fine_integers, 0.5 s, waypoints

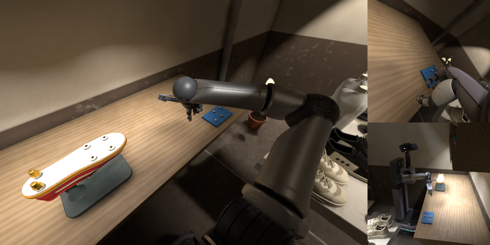R 436 -328 135, 0 1 -100, 45 -89 0, 18, tips 12 18 104, 13 60 105, 5 37 62, -8 34 55. Base. Head -36 44. Camera 116 -50 510, 58 -42 -70, -59 -81 0
43618,-32759,13521,-30503,-7267,-80,1751,1243,1824,10419,1288,5997,10510,538,3673,6210,-819,3396,5500,0,0,0,-6300,7744

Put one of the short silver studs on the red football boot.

43613,-49007,6275,-31314,-2270,-19,1739,1213,1813,10409,1261,6021,10539,533,3713,6151,-819,3381,5423,3,0,-1,-6276,7749
